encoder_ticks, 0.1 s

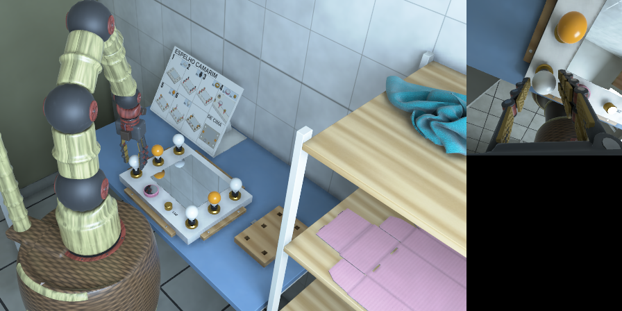R joints -18 7 41 106 1 24 -168, 451 135 107, 1 1 -100, 8 -100 -1, 54. Torso joints 294. Base. Camera -645 -665 1307, 70 27 -66, 40 -92 5
1849,2130,2519,3259,2055,2324,139,54,294,0,0,2048

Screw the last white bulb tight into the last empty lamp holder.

1849,2130,2519,3259,2055,2324,139,39,294,0,0,2048
